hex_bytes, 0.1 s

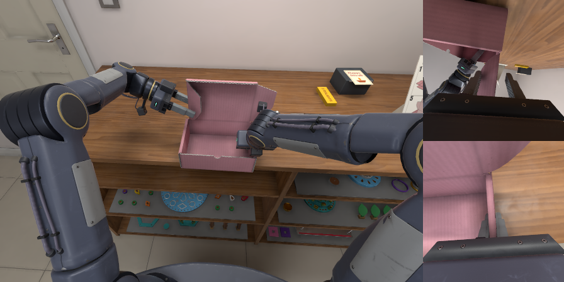R 132 525 450, 3 87 50, 100 0 -6, 9. L -62 421 523, 90 44 -9, 6 8 99, 50. Base. Camera 548, 0 74 67, 100 0 0

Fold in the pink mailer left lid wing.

800800800800800800FFF7E081A8298198007CED0D800800800
